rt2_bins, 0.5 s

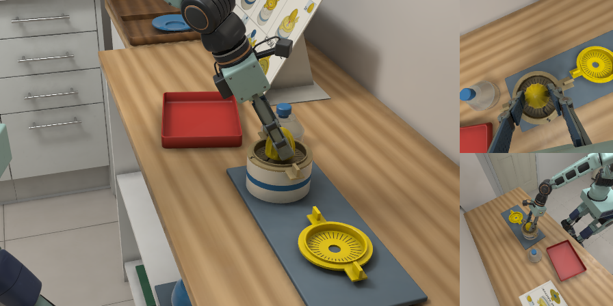R 611 114 973, 46 7 -89, 16 -99 1, 52. Camera 529 -868 1526, -1 86 -51, 100 2 2

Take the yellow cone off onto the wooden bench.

0 137 131 154 128 128 128 178
